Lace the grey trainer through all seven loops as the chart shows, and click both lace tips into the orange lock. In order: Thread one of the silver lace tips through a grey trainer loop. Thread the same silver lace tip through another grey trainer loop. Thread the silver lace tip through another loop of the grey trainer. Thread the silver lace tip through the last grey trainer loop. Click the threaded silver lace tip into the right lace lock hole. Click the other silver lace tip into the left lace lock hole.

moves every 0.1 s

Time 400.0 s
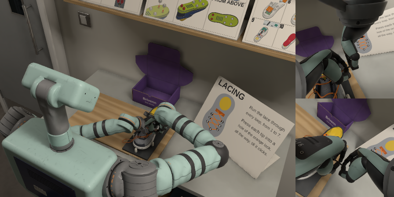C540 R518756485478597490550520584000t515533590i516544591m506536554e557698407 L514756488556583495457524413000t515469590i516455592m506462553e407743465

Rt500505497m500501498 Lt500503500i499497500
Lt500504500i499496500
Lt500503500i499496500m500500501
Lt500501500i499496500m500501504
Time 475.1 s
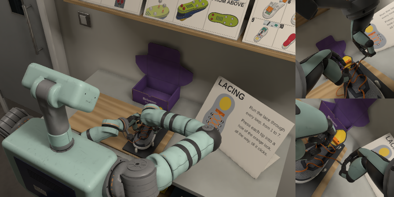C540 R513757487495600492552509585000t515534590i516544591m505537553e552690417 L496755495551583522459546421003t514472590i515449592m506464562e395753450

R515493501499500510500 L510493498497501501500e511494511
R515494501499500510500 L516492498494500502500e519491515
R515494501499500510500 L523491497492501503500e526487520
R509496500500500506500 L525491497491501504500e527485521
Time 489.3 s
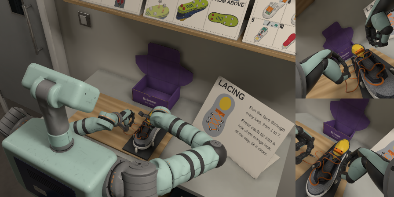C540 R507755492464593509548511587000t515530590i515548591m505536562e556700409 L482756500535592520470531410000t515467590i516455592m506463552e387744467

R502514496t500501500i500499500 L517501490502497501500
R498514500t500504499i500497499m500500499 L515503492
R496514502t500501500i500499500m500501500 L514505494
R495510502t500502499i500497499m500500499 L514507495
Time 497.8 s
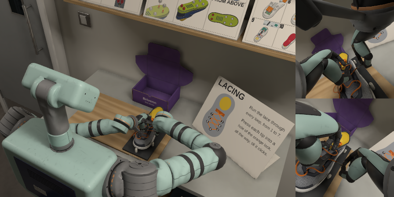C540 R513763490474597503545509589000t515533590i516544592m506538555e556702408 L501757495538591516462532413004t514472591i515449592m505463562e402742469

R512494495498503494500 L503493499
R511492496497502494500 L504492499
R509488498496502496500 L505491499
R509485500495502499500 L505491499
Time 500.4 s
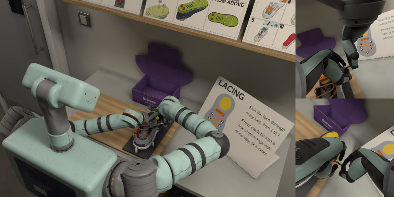C540 R522752490477597490550520584000t514533591i516544592m506538555e557690411 L518752493556583498460524411004t514472591i515449592m505463562e412738470

hold
hold
hold
Lt500496500i501505500
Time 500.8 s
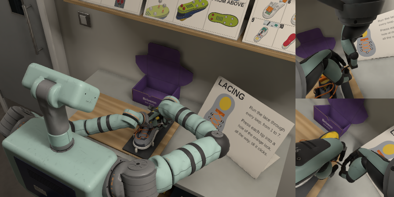C540 R522752490477597490550520584000t514533591i516544592m506538555e557690411 L518752492556583497460524412004t514472591i515449592m505463562e411738470

hold
Lt500496500i500506500
Lt500497500i500505500
Lt500497500i500504499
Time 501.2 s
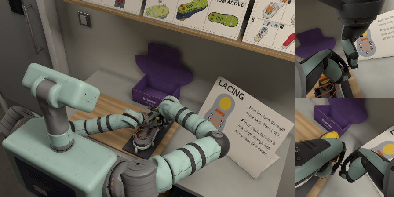C540 R522752490477597490550520584000t514533591i516544592m506538555e557690411 L518752492556583497460524412000t514468591i516455592m505463562e411738470

Lt500496500
Lt501499498i501503498
Lt501495496i502507496m500500498
Lt502491493i503511492m500500497
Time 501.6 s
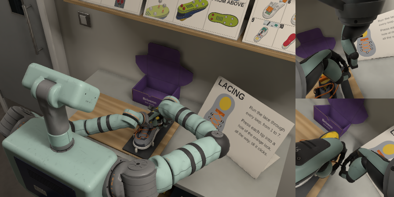C540 R522752490477597490550520584000t514533591i516544592m506538555e557690411 L518752493556583497460524412000t515468591i517456592m505463561e411738470

Lt501489493i501512492
Rt501503498i501497498 Li501512492m500500497
Ri501498499
Rt500501499i500499499 Lm500500497
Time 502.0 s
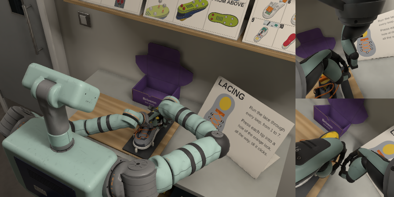C540 R522752490477597490550520584000t515532591i516544592m506538555e557690411 L518752493556583497460524412000t515468591i516456592m505463558e411738470

Rt499500500i499500500 Lt502488493
Rt500499500i500501500
Rt500498500i500502500 Li502511493m500500498
Rt500497500i499503500
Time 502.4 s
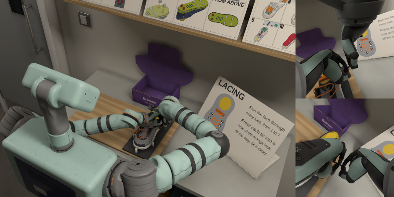C540 R522752490477597490550520584000t514531591i516546591m506538556e557690411 L518752492556583497460524412000t514468591i516456592m505463555e411738470

Rt500496500i499505500
Ri499505500m500500502 Lm500500498
Rt500499500m500501503
Rm500499505
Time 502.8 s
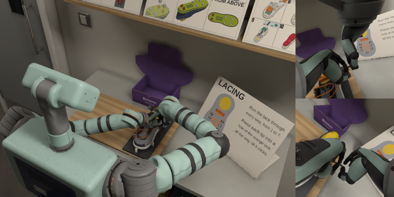C540 R522752490477597490550520584004t514528591i515551592m506538558e557690411 L518752492556583497460524412000t514468591i516456592m505463553e411738470

hold
R501497498m500499503
R504496496
R508495494m500500502 L499497500499500499500
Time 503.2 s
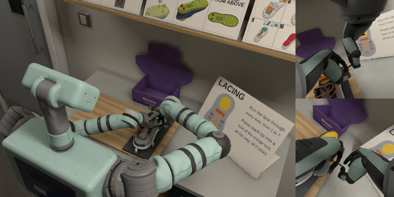C540 R523751489477597490550520584003t514528591i515551592m506537561e557690410 L518752493556583497460524412000t514468591i516456592m505463553e411738470

R512493493 L499496500498501497500
R514493493502502500500 L498494500496502493500e491498506
R517495494506505501500 L496492500494503490500
R517497496509507502500 L496490500493504488500
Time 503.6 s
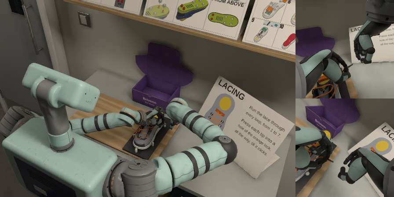C540 R531749487476597497554516583003t514528591i515551592m506536563e561689404 L518750493565575489460523411000t514468591i516456592m505463553e408738471

R516499496511509502500 L496490501493504488500
R515499497511510502500 L496490501494503488500
R513499498510509502500 L496490500494503488500
R509499498508506502500 L495490501494503488500
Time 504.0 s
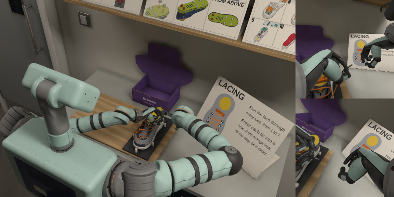C540 R537749487473595516565505576003t514528591i515551592m506536563e565692396 L517745493577560479459522411000t514468591i516456592m505463553e402739472

R505499499506504502500 L493490501494502487500
R502499499503503501500 L492490501494502487500
L492489501494502487500
L491488501494501487500
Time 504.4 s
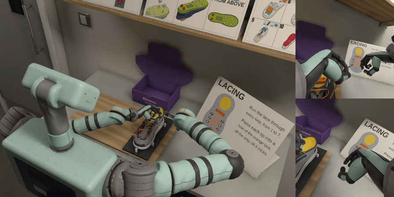C540 R538749487472594521567503574003t514528591i515551592m506536563e565693393 L514740493586542472461521410000t514468591i516456592m505463553e397741471

L490487500494500487500
L490485500495500487500
L491482500495501488500
L496475500495501489500
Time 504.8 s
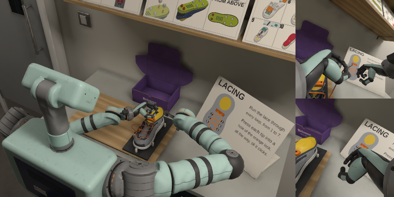C540 R538749487472594520567503574003t514528591i515551592m506536563e565693393 L511733493592523469464521409000t514468591i516456592m505463553e393744468

L502467500496501489500
L507462499497501491500
L511460498498501494500e516491510
L511462497499501496500
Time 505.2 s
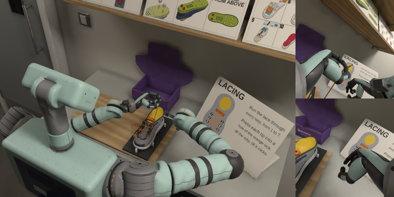C540 R538749487472594520567503574003t514528591i515551592m506536563e565693393 L514718493594512467465521409000t514468591i516456592m505463553e398742470

L509467497
L505478497
L501490498
hold
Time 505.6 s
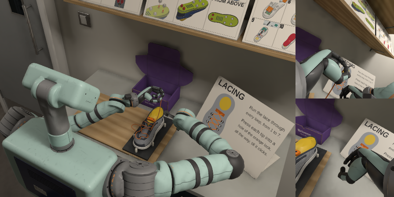C540 R538749487472594520567503574003t514528591i515551592m506536563e565693393 L517709492594510466465521409000t514468591i516456592m505463553e402739472

hold
hold
hold
hold
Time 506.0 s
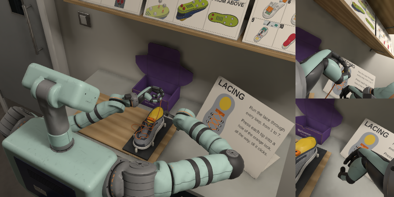C540 R538749487472594520567503574003t514528591i515551592m506536563e565693393 L517709493594510466465521409000t514468591i516456592m505463553e402739472

L499491500
L499485501
L493488504500499502500
L484493509501499504500
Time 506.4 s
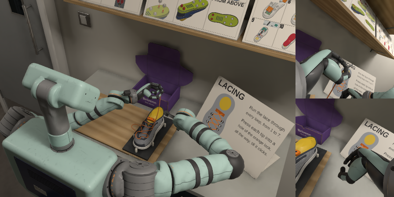C540 R538749487472594520567503574003t514528591i515551592m506536563e565693393 L515705494594512467465521409000t514468591i516456592m505463553e402737474

L476499512503498506500
L471504515504497509500
L467508517504497512500
L465510518505497513500e463479518
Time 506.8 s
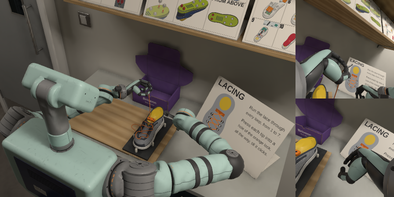C540 R538749487472594520567503574003t514528591i515551592m506536563e565693393 L502708501592528473466521408000t514468591i516456592m505463553e390733480

L465512518505497514500
L467513517505497514500
L469514516505497514500
L470515515505496514500
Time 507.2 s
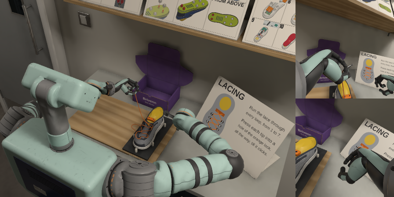C540 R538749487472594520567503574003t514528591i515551592m506536563e565693393 L489715509586547479466521408000t515468591i516456592m505463553e375724485

L471516515506497514500
L473517514506497514500
L475519513505497514500
L478520512505497514500
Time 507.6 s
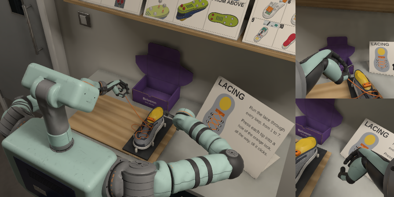C540 R538749487473594520567503574003t514528591i515551592m506536563e565693393 L475725516573567489467521408000t515468591i516456592m505463553e365717486

R497497501 L481520511505497514500
R494496503 L483521510506498515500
R488494506 L485523509506498515500
R481492511 L487523508505498514500
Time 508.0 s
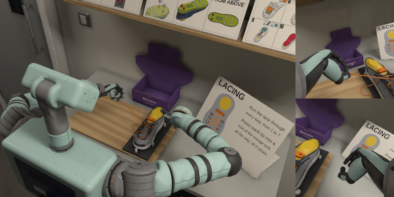C540 R534748490472594520567504574003t514528591i515551592m506536563e564694396 L468736521557582497465521409000t515468591i516456592m505463553e362715486

R470488518 L489524506505498514500e503497503
R460486524 L491524505505499513500
R456487526e478497538 L494523503504500511500
R457488526500499500500 L499520500504501508500
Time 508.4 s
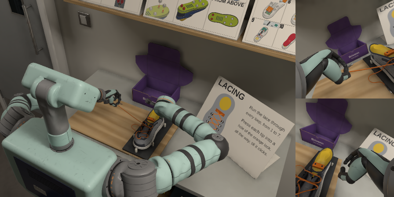C540 R519743499472594520567504574003t514528591i515551592m506536563e557693410 L464746523543590503463521410000t515468591i516456592m505463553e363715486

R461493523499497502500 L506516494503502503500
R466498520497494504500 L513512488502503500500
R475500516496493505500 L515507488501503499500
R483501511497493505500 L515503489500503498500
